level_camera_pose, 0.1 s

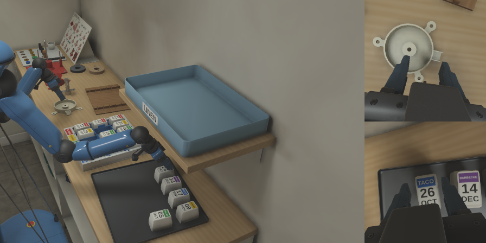R -11 1043 1283, 50 83 26, 46 0 -89, 57. L -634 1030 1823, 34 92 20, 51 0 -86, 55. Base. Camera 1141, 3 54 84, 100 -6 0
R497761571550583526546500411057 L341757706534592520551500414055 B500500500

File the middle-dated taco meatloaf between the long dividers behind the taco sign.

R497762571550582526546500411054
